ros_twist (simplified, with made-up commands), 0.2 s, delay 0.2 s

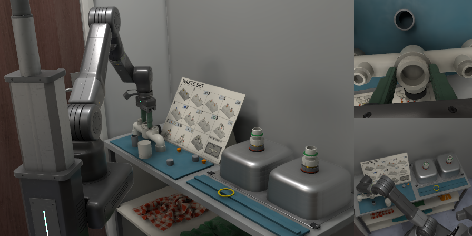R 642 -31 99, -1 0 -100, 72 69 0, 45. Base. Camera -1185 -648 781, 91 24 -33, 24 -97 -5

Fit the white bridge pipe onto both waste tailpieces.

twist: {linear: {x: -0.004, y: -0.003, z: 0.161}, angular: {x: 0.01, y: -0.02, z: -0.38}}
gripper: {position: 0.036}
cmd_vel: {linear: {x: 0.000, y: 0.000}, angular: {z: 0.00}}
